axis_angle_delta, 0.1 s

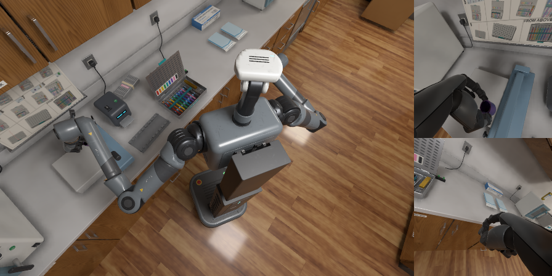R 459 -370 174, 0 0 -100, 100 0 0, 0, tips 35 77 94, 29 110 121, 6 40 64, -13 37 60. L 306 633 224, 15 -36 -92, -10 -93 35, 13, tips 16 -26 123, 25 -65 125, 6 -45 63, -13 -42 57. Base. Camera -256 279 1121, 40 -19 -90, -36 -93 4

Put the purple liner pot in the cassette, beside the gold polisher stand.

right position: 0.0 0.0 0.0; thumb: 0.0 0.0 0.1; index: 0.0 0.0 0.0; middle: 0.0 0.0 0.0; ring: 0.0 0.0 0.0
left position: 3.2 -5.1 0.9; rotation: -0.93 -0.29 -0.22 2.3; gripper: 0.0; thumb: 0.2 -0.7 -0.2; index: -0.1 0.8 -0.2; middle: 0.0 0.0 0.0; ring: 0.0 0.1 0.1
